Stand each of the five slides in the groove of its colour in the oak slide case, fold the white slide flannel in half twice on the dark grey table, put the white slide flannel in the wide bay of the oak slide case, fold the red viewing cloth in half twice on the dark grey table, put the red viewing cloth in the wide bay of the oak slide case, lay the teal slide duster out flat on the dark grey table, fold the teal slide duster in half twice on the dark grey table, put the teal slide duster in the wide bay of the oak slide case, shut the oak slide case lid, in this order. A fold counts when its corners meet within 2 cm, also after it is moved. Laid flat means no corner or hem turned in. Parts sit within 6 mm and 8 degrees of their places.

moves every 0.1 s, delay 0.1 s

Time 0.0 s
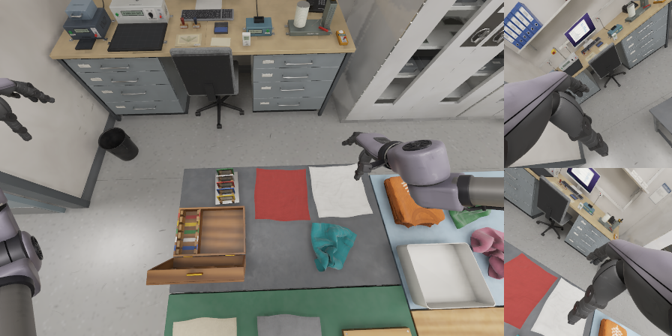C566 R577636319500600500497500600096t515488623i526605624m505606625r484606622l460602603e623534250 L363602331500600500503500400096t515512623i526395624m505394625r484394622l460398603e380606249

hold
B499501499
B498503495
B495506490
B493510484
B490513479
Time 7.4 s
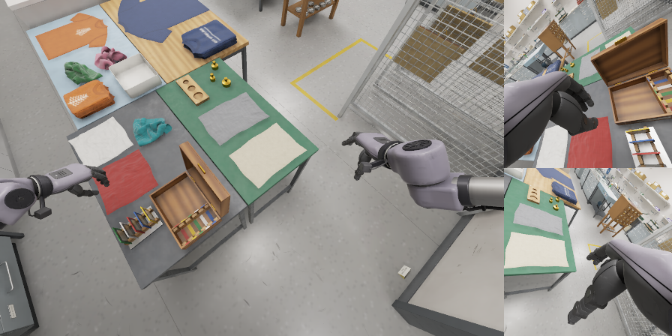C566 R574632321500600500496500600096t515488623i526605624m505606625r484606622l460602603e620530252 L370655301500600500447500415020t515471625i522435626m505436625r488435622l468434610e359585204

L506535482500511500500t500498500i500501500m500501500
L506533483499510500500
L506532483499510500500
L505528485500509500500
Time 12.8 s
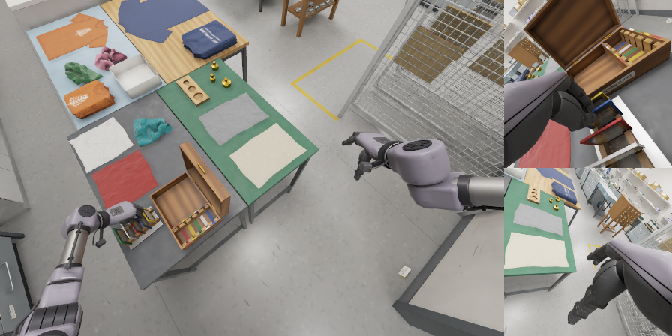C566 R574632321500600500496500600096t515488623i526605624m505606625r484606622l460602603e620530252 L371717289500600501427501432001t515463624i521447625m505447623r489448622l471449609e388632213

L500496500t500500499i500499500m500499500r500498500l500498500
L499495500t500501500i500499500m500498500l500498500
L500492500t500504500i500496500m500495500r500496500l499495500
L500488500t500505500i501493500m500494501r499493499l499494500
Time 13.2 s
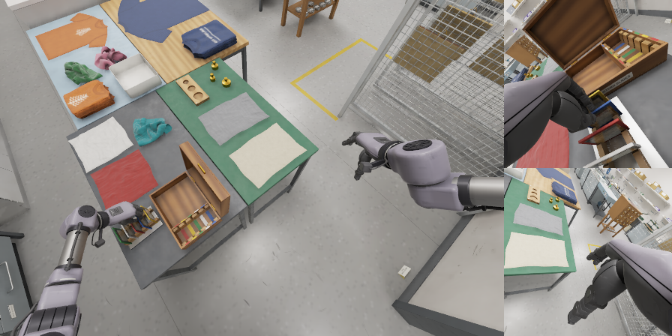C566 R574632321500600500496500600096t515488623i526605624m505606625r484606622l460602603e620530252 L371716288500600500427500432004t515464624i521446625m505445623r489446622l471447609e388631212

L500485500i501493500m500495502r499492499l499494500
L500485500m500497502l499493500
L500491500m500498501
hold
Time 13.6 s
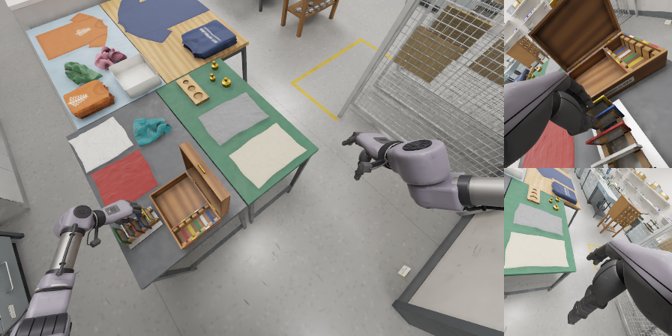C566 R574632321500600500496500600096t515488623i526605624m505606625r484606622l460602603e620530252 L371710288500600500427500432015t515469624i522438625m505439625r488438621l469439609e385629209

hold
L500500500
hold
hold
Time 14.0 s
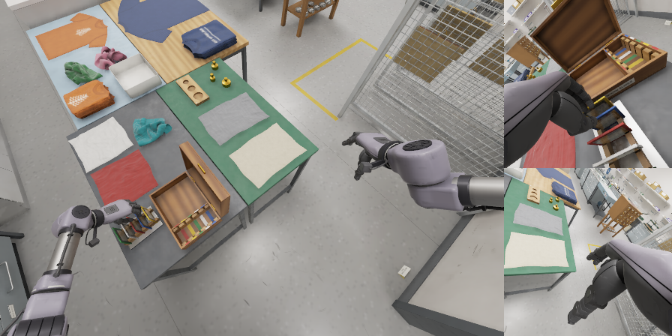C566 R574632321500600500496500600096t515488623i526605624m505606625r484606622l460602603e620530252 L371710288500600500427500432016t515469624i522438625m505438625r488437621l468436609e384629208

hold
Lt500501501i500498501
Lt500508502i501490503m500505496r500503499
Lt500522503i502475503m500517480r501516488l502509497
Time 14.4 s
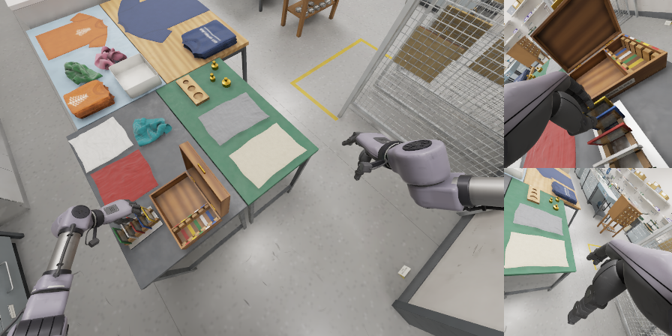C566 R574632321500600500496500600096t515488623i526605624m505606625r484606622l460602603e620530252 L371710288500600500427500432017t515469624i522437625m505438625r488437621l468436609e384629208

Lt500534500i503466500m500520462r501522470l504521483
Lt501533497i503470497m500510460r501518453l505526465
Lt501521496m500502476r500505462l502514459
Lm500500491r500500482l500504473
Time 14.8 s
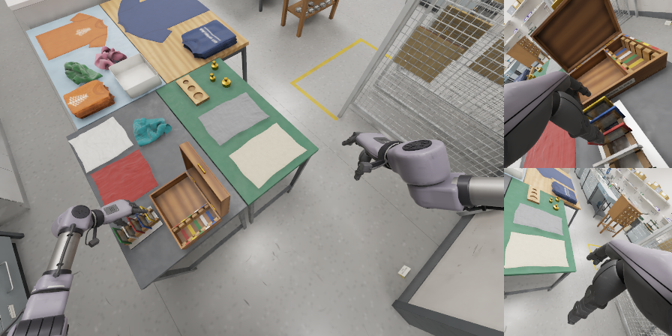C566 R574632321500600500496500600096t515488623i526605624m505606625r484606622l460602603e620530252 L371710288500600500427500432057t515502626i525401627m505458586r489461588l473459589e384629208

Lm500500495r500500494l499498488
Lm500499496r500500496l500500496
Lt500501500l500500497
hold
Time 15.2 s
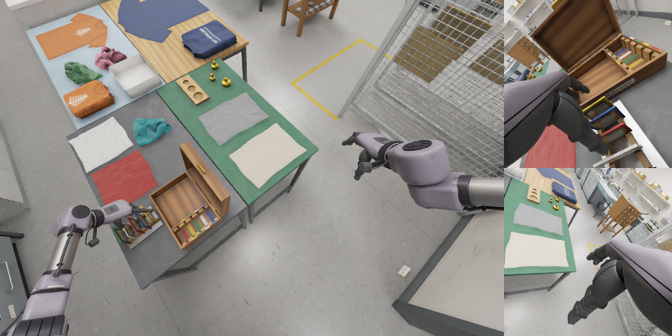C566 R574632321500600500496500600096t515488623i526605624m505606625r484606622l460602603e620530252 L371710288500600500427500432069t515512623i526397625m505457575r489460568l473463561e384629208

hold
hold
L500501500t500498501i500501500
Lt500495501i500504500
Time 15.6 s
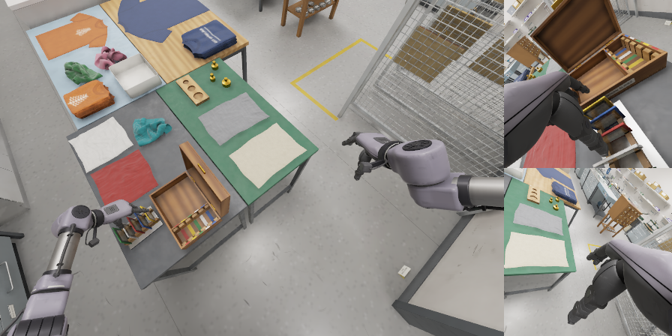C566 R574632321500600500496500600096t515488623i526605624m505606625r484606622l460602603e620530252 L371710288500600500427500432070t515512623i526397625m505457574r489460566l473463559e384629208

L500501500t500492501i500507500
L500501500t499490501i499507499
L500502500t500490500
L500502500t500489500i500505499
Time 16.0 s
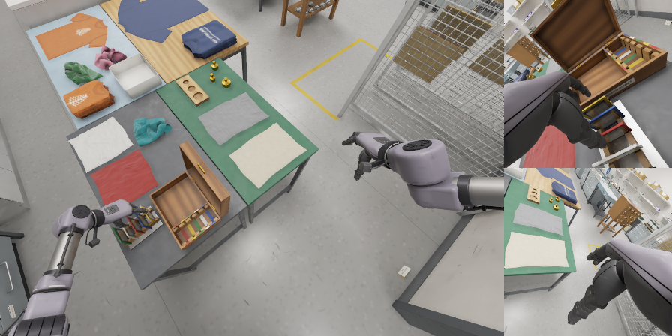C566 R574632321500600500496500600096t515488623i526605624m505606625r484606622l460602603e620530252 L371710288500600500427500432054t515502625i525408626m505457574r489460566l473463559e384629209

Lt500489500i499507500
L500501500t500489500i499510500
L500502500t500489500i499511500
Lt500490500i499510500
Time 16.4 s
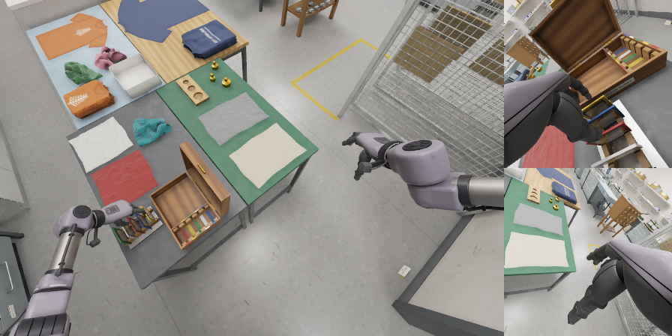C566 R574632321500600500496500600096t515488623i526605624m505606625r484606622l460602603e620530252 L371711288500600500427500432036t515488625i524418626m505457574r489460566l473463559e385629209

L500501500t500492500i499510500
L500502500t500493500i499510500
Lt500492500i499511500
L500501500t500491500i500506500
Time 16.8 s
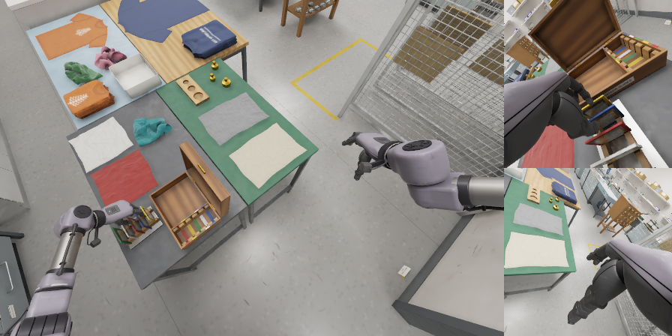C566 R574632321500600500496500600096t515488623i526605624m505606625r484606622l460602603e620530252 L371712288500600500427500432019t515478625i522431626m505457574r489460566l473463559e385630209

L500501500t500496500i500505500
L500502500t500496500
L500502500t500497499i500506499
L500502500t500499500i500501500
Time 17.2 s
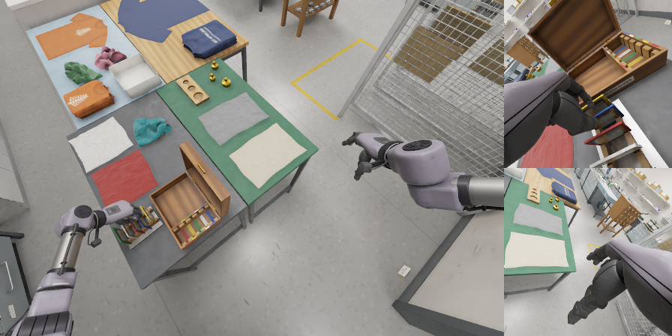C566 R574632321500600500496500600096t515488623i526605624m505606625r484606622l460602603e620530252 L371712288500600500427500432009t515471625i522438626m505457574r489460566l473463559e386630210

Lt500499500
L500501500
L500502500
hold
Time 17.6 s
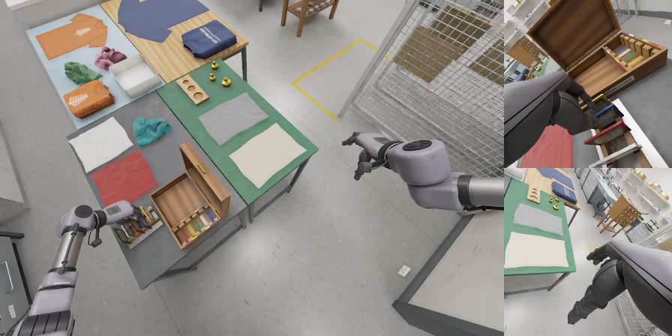C566 R574632321500600500496500600096t515488623i526605624m505606625r484606622l460602603e620530252 L371713288500600500427500432007t515469624i522438626m505457574r489460566l473463559e386630210

L500502500
hold
hold
hold
L500501500500495500500
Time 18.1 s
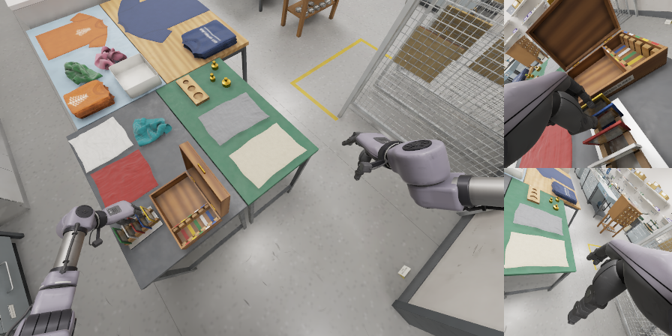C566 R574632321500600500496500600096t515488623i526605624m505606625r484606622l460602603e620530252 L371714288500600500427500432007t515469624i522438626m505457574r489460566l473463559e386630211

L500502500500489500500
L500502499500486500500
L500502500501486500500
L500502500501487500500
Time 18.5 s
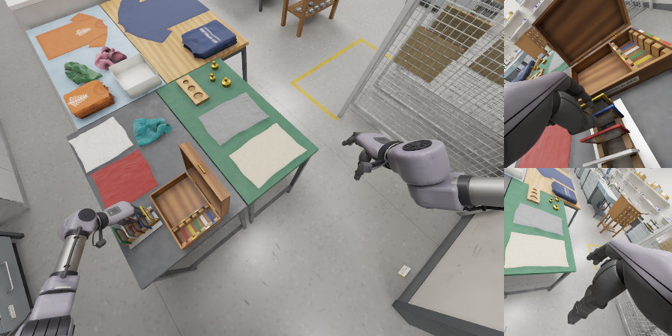C566 R574632321500600500496500600096t515488623i526605624m505606625r484606622l460602603e620530252 L371714288500600500436500423007t515469624i522438626m505457574r489460566l473463559e386631207

L500503500500488500500
L500505501500492500500
L500507500
L500507500
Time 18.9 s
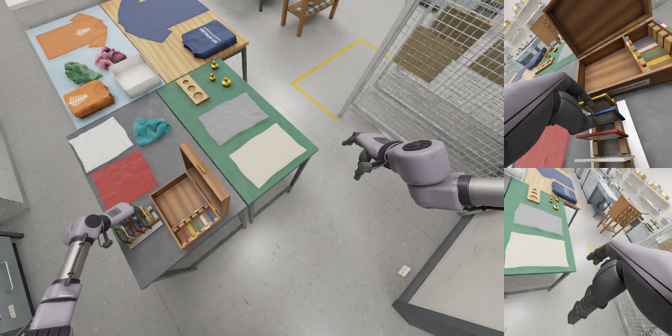C566 R574632321500600500496500600096t515488623i526605624m505606625r484606622l460602603e620530252 L371716288500600500450500413007t515469624i522438626m505457574r489460566l473463559e387632203

L500508500
L500508500
L500508500
hold
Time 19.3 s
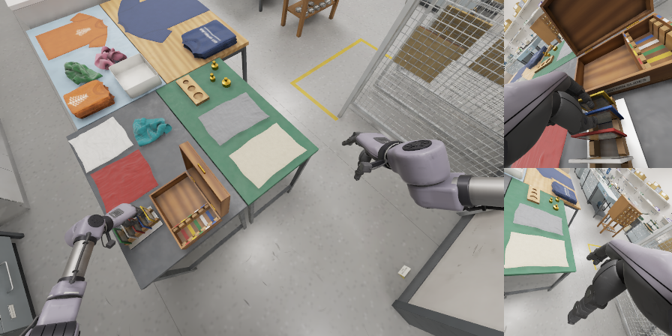C566 R574632321500600500496500600096t515488623i526605624m505606625r484606622l460602603e620530252 L371719288500600500450500413007t515469624i522438626m505457574r489460566l473463559e389633205

hold
L500500500
hold
Lt500498500i500503500
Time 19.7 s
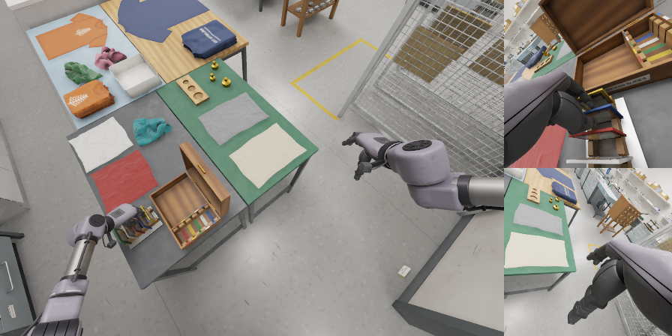C566 R574632321500600500496500600096t515488623i526605624m505606625r484606622l460602603e620530252 L371720289500600500450500413007t515469624i522438626m505457574r489460566l473463559e390633206

Lt500495500i500506500
Li500506500
Lt500495500i500507500
Lt500495500i500507500
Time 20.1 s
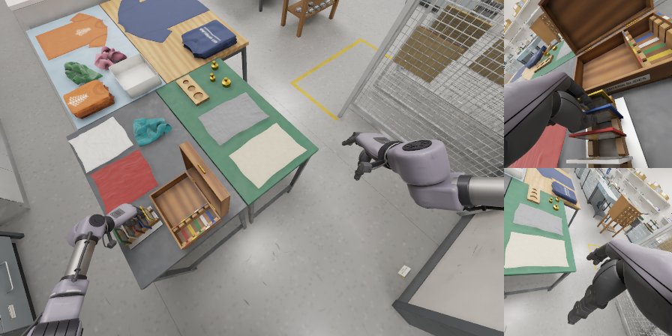C566 R574632321500600500496500600096t515488623i526605624m505606625r484606622l460602603e620530252 L371720289500600500450500413001t515465624i521443626m505457574r489460566l473463559e390633206

Lt500495500
Lt500498500
Lt500493497i499508497m500500499r500500499
Lt502486494i499513494m500500497r500500497l500500498
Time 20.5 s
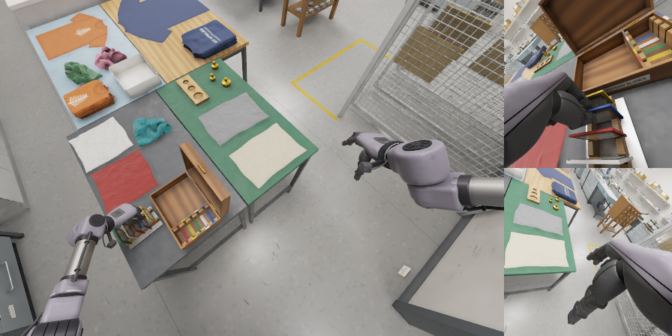C566 R574632321500600500496500600096t515488623i526605624m505606625r484606622l460602603e620530252 L371720289500600500450500413000t515463625i521448626m505457574r489460566l473463559e390633206

Lt503481492i499516492
Lt503480492i499514493m500500497r500500497l500500497
Lm500500497r500500497
L500498500t504482494m500500497l500500498
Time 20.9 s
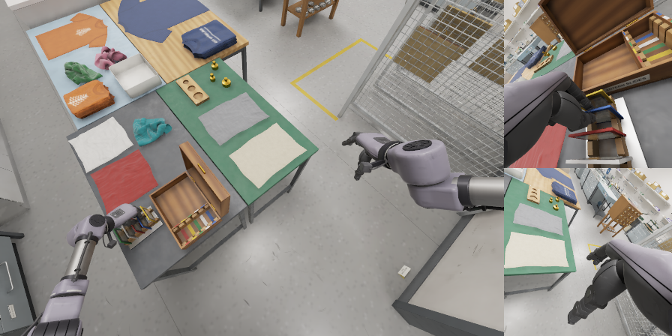C566 R574632321500600500496500600096t515488623i526605624m505606625r484606622l460602603e620530252 L371720289500600500450500413000t514462624i521450625m505457571r489460563l473463557e390633206

L500495500i499516493m500500497r500500497l500500498
L499492500
L499489500m500500497r500499497l500499498
L500486500
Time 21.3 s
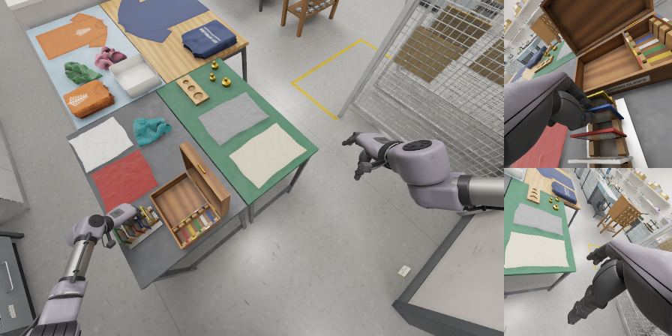C566 R574632321500600500496500600096t515488623i526605624m505606625r484606622l460602603e620530252 L371718288500600500450500413000t514461624i521449626m505456567r489460559l473463554e389633205

L500484500i498518492m500500497r500499498l500499498
L500482500
L500480500
L500479500m500499499r500498499l500499499
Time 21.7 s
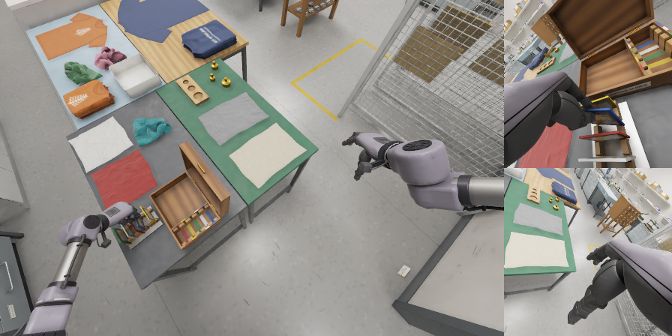C566 R574632321500600500496500600096t515488623i526605624m505606625r484606622l460602603e620530252 L371711289500600500450500413000t513461624i521450626m505456564r488459557l473462552e385629201

L500478500
L499477500
L499478500
L500479500
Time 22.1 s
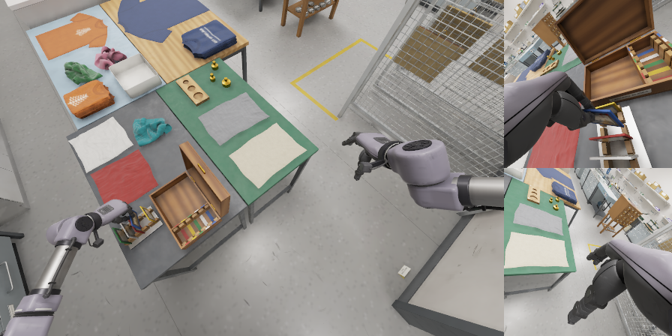C566 R574632321500600500496500600096t515488623i526605624m505606625r484606622l460602603e620530252 L371702288500600500450500413000t513461624i521450626m505456563r488457556l472461551e379623197

L501483500
L501491500
hold
Lt506484493l500499499
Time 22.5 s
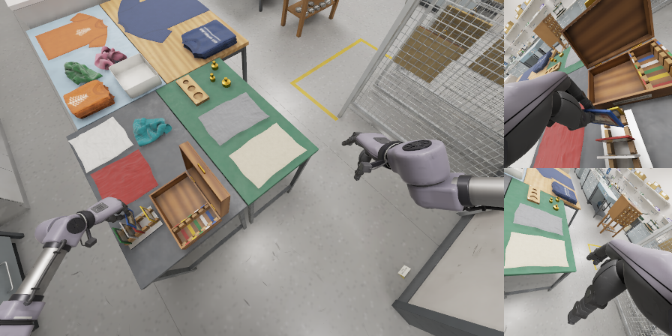C566 R574632321500600500496500600096t515488623i526605624m505606625r484606622l460602603e620530252 L371695289500600500450500413000t513461624i521450626m505455563r488457556l472461551e375618195

hold
L501500500
L509499498500499500500
L518499496
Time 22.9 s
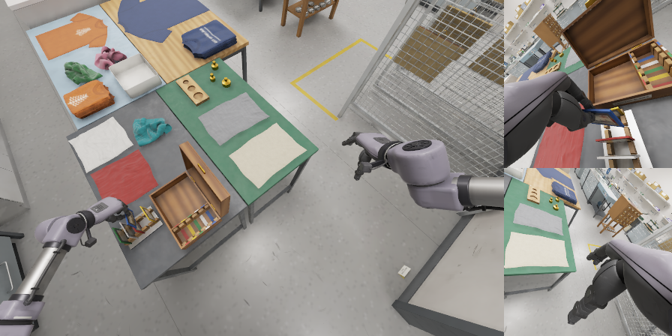C566 R574632321500600500496500600096t515488623i526605624m505606625r484606622l460602603e620530252 L371695289500600500450500413000t514461624i521450626m505455563r488457556l472460550e375618195

L525500495500498499500
L528500497501497499500
L532499497501497499500
L534500496
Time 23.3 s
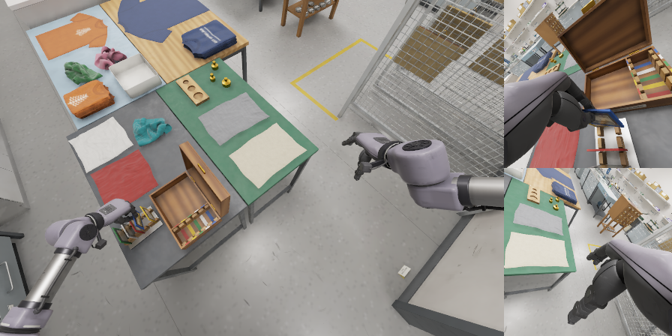C566 R574632321500600500496500600096t515488623i526605624m505606625r484606622l460602603e620530252 L381695287501600501453501412000t514461623i521450626m505455563r488457556l472460550e377620191

L535500497501498499500
L536500499501497499500
L538500500500497499500t507483494
L539499502500497499500
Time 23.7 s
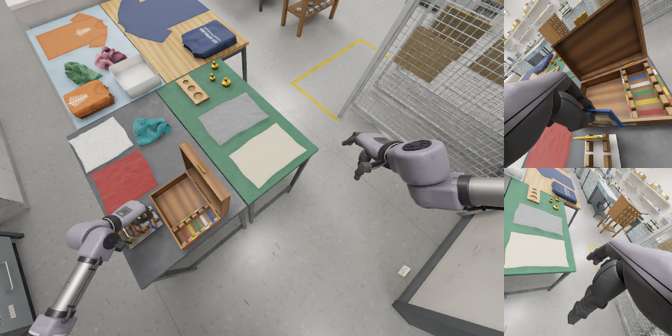C566 R574632321500600500496500600096t515488623i526605624m505606625r484606622l460602603e620530252 L396695286502600502456502410000t514461623i521450626m505455563r488457556l472460550e386628186

L539500503501497499500
L539501504501497499500
L540503506501496499500
L539504507501497499500
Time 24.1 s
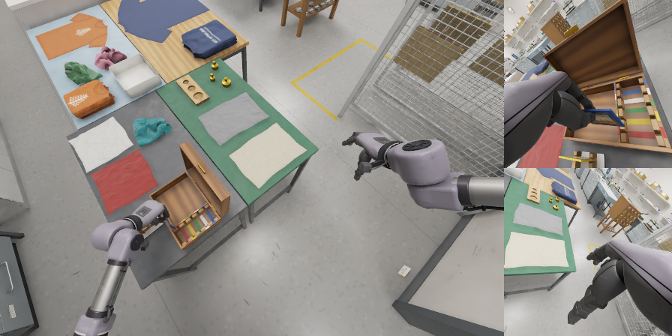C566 R574632321500600500496500600096t515488623i526605624m505606625r484606622l460602603e620530253 L413695287503600503461504408000t514461624i521450626m505455563r488457556l472460550e404640184

L538507508500497499500
L536508509500497499500
L534509509501497499500
L532509508501498499500
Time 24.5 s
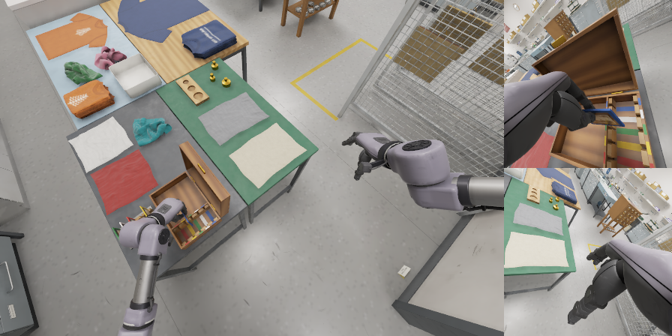C566 R574632321500600500496500600096t515488623i526605624m505606625r484606622l460602603e620530253 L429698291505600504465505406000t514461624i521450626m505455563r488457556l472460550e428649187

L528511508500498499500
L524512508500498500500
L520513508501498500500
L516513506501498499500
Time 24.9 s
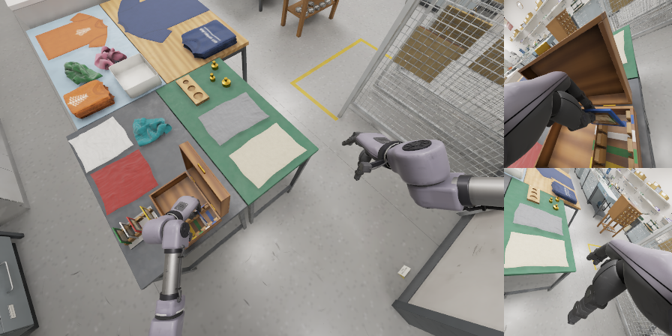C566 R574632321500600500496500600096t515488623i526605624m505606625r484606622l460602603e620530252 L441702295505600504469506405000t514461624i521450626m505455563r488457556l472460550e446651192

L508508504
L502502501
hold
hold
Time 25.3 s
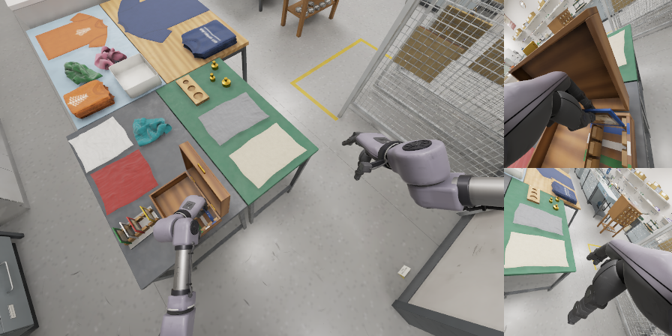C566 R574632321500600500496500600096t515488623i526605624m505606625r484606622l460602603e620530252 L446706296506600505470507405000t514461624i521450626m505455563r488457556l472460550e451651193

L499503499501502500500
L498506499502504500500
L498507499
L499506500500501499500
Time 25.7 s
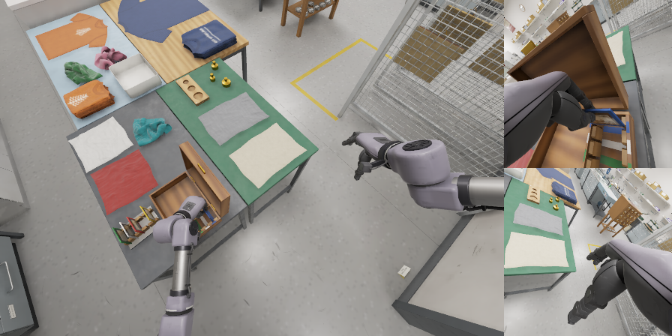C566 R574632321500600500496500600096t515488623i526605624m505606625r484606622l460602603e620530252 L446707296506600506468508405000t514461624i521450626m505455563r488457556l472460550e449651193

L500506500
L500507500
L500507500
L500506500
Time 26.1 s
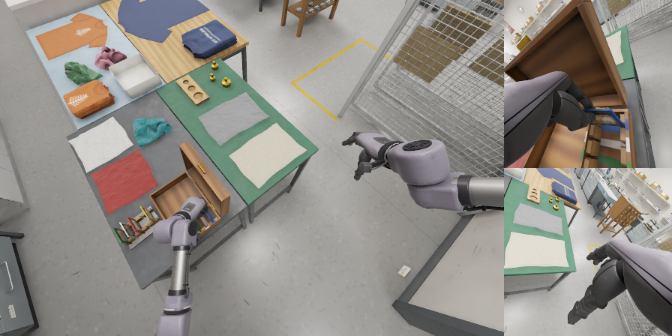C566 R574632321500600500496500600096t515488623i526605624m505606625r484606622l460602603e620530252 L445710296507600506467508406000t514461624i521450626m505455563r488457556l472460550e448651193

L499507500
L500507500
hold
Lt508483493
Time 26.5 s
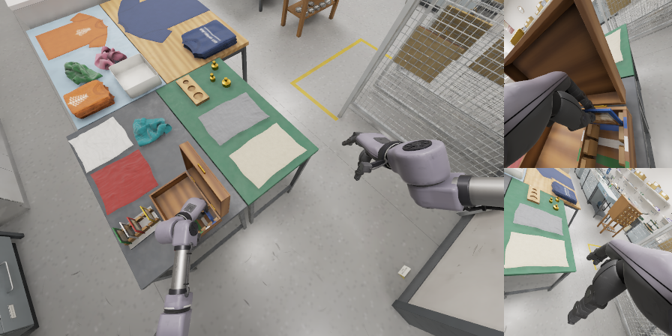C566 R574632321500600500496500600096t515488623i526605624m505606625r484606622l460602603e620530252 L445713296507600507467509406000t514461624i521450626m505455563r488457556l472460550e448651194

hold
hold
L500504500500501500500
L499508500
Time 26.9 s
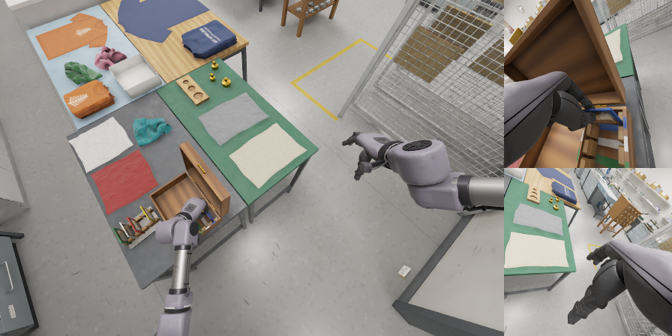C566 R574632321500600500496500600096t515488623i526605624m505606625r484606622l460602603e620530252 L445713296507600507467509406000t515461624i521450626m505455563r488457556l472460550e448651194

L499509500
L500509500
L500508500
L500507500
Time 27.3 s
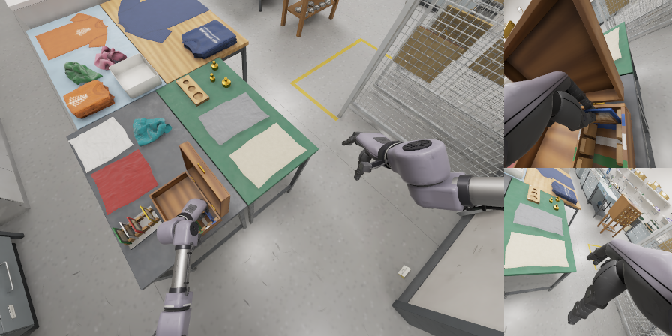C566 R574632321500600500496500600096t515488623i526605624m505606625r484606622l460602603e620530252 L445717296507600506466509406000t515461624i521450626m505455563r488457556l472460550e447651195

L500506500
L500505500
L500503500
L500502500
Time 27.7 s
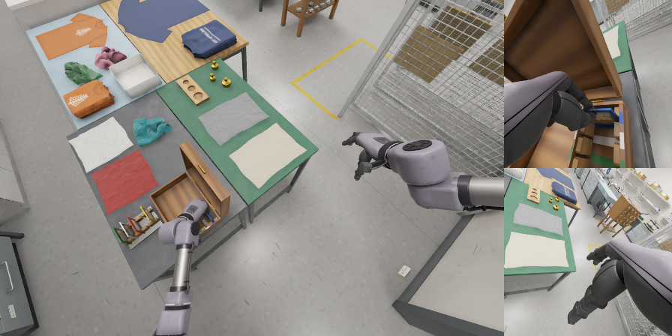C566 R574632321500600500496500600096t515488623i526605624m505606625r484606622l460602603e620530252 L445720296507600506466509406000t515461624i521449626m505455563r488457556l472460550e447651195

hold
hold
hold
Lt503491497i499509496
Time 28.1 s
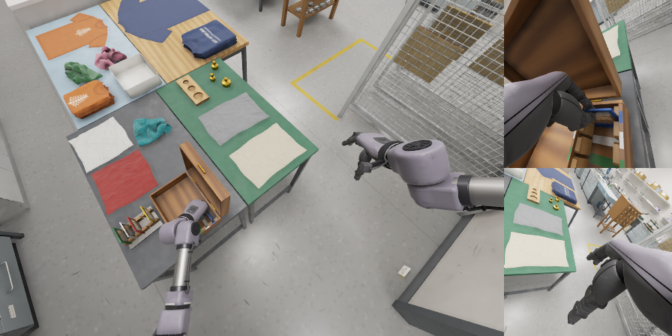C566 R574632321500600500496500600096t515488623i526605624m505606625r484606622l460602603e620530252 L445721296507600507466509406000t515461624i521449626m505455563r488457556l472460550e447651195

Lt500499500i500501500
Lt500501500i500499500
hold
Lt501501500i500499500
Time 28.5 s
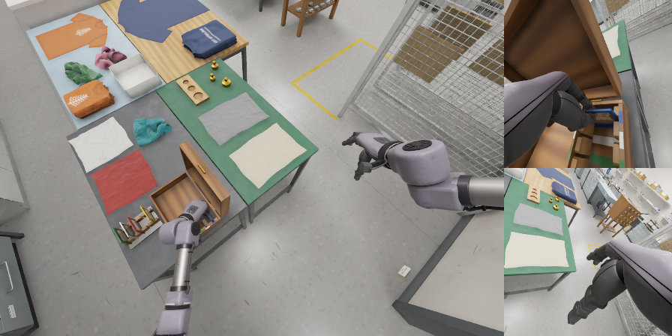C566 R574632321500600500496500600096t515488623i526605624m505606625r484606622l460602603e620530252 L445720296507600507466509406000t514464624i521449626m505455563r488457556l472460550e447651195

Li500497500
Lt502503499i501491500m500500501
Lt502507499i502481500m500501505r500502504l500501504
Lt501507500i502486498m500502507r500501505l500501505
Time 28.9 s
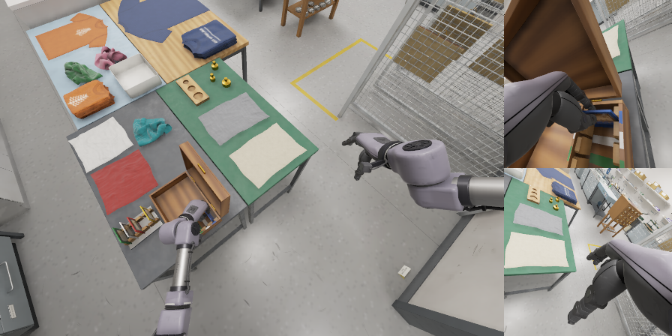C566 R574632321500600500496500600096t515488623i526605624m505606625r484606622l460602603e620530252 L445720296507600506466509406001t515466624i521446626m505456564r488457556l472460551e447651195

Lt500503501i501495500m500501507r500501505l500501505
Li500502501m500500506r500501505l500501504
Lt499498500r500501505l500501504
Lt499498500i500502500r500501504l500501503
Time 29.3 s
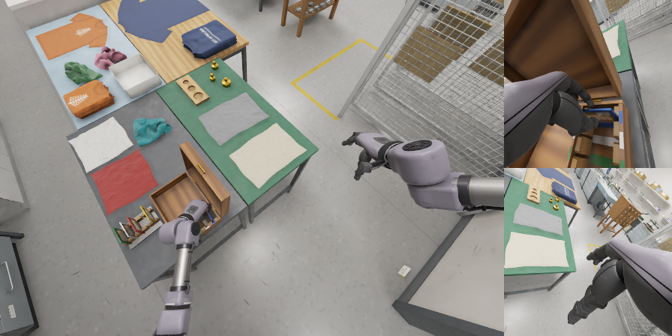C566 R574632321500600500496500600096t515488623i526605624m505606625r484606622l460602603e620530252 L445720296507600506466509406009t516471625i522436626m505457573r489459563l473462557e447651195

hold
hold
hold
Lm500500501
